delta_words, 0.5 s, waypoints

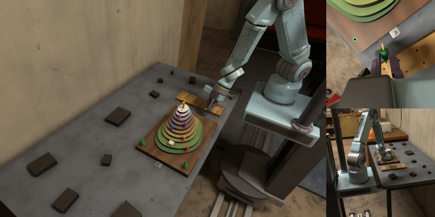R 254 586 718, -37 90 -24, -55 0 83, 16. Base. Camera 1445, 3 64 77, 100 -5 0

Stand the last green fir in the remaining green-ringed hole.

R right 2 up 20 near 6 tipaway 15 ccw 9 tipright 7 close 16
